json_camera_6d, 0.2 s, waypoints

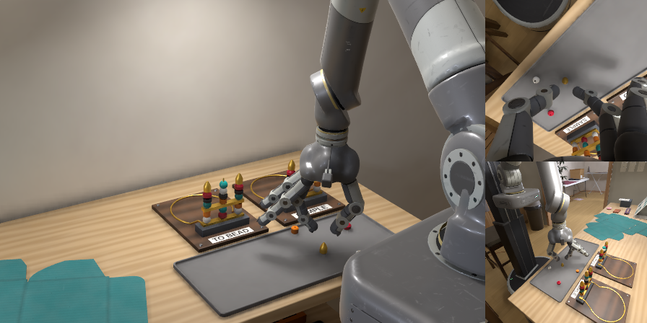R 162 121 1434, -3 91 42, -98 -11 18, 23, tips 0 -24 175, 30 118 163, 0 22 178, -30 125 157. Camera 782, 3 -91 -42
{"arm": {"position": [0.162, 0.121, 1.434], "rotation": [-0.212, 0.401, -0.891, -0.977, -0.112, 0.182], "gripper": 0.023, "thumb": [0.000, -0.024, 0.175], "index": [0.030, 0.118, 0.163], "middle": [0.000, 0.022, 0.178], "ring": [-0.030, 0.125, 0.157]}}

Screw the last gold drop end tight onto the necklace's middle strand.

{"arm": {"position": [0.164, 0.134, 1.439], "rotation": [-0.161, 0.409, -0.898, -0.987, -0.094, 0.134], "gripper": 0.024, "thumb": [0.000, -0.024, 0.175], "index": [0.030, 0.122, 0.159], "middle": [0.000, 0.022, 0.178], "ring": [-0.030, 0.124, 0.157]}}
